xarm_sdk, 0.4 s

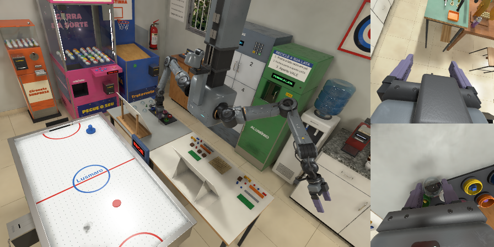R 56 -583 66, 0 0 -100, -6 -100 0, 48. L -50 892 453, -10 70 -71, 99 14 0, 94. Base. Camera 968 933 1322, -52 -61 -60, -82 56 13
right.set_servo_cartesian([55.7, -583.4, 65.8, 179.8, 0.1, -3.7])
right.set_gripper_position(431)
left.set_servo_cartesian([-49.8, 892.3, 452.8, 179.9, -44.7, 98.0])
left.set_gripper_position(850)
base.move(0.0, 0.0, 0.0)

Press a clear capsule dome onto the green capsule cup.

right.set_servo_cartesian([-8.7, -537.5, 67.4, 180.0, 0.0, -3.7])
right.set_gripper_position(344)
left.set_servo_cartesian([-49.6, 892.3, 453.1, 179.9, -44.7, 98.0])
base.move(0.1, 0.0, 0.0)
